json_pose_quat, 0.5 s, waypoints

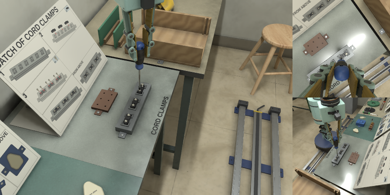R 623 -647 212, 0 0 -100, -70 -71 0, 32. Camera 394 28 726, 21 -67 -71, -96 -29 0
{"arm": {"position": [0.623, -0.647, 0.212], "rotation": [0.002, 0.925, -0.380, 0.001], "gripper": 0.032}}

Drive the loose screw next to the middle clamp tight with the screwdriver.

{"arm": {"position": [0.627, -0.645, 0.207], "rotation": [0.000, 0.700, -0.715, 0.002], "gripper": 0.000}}
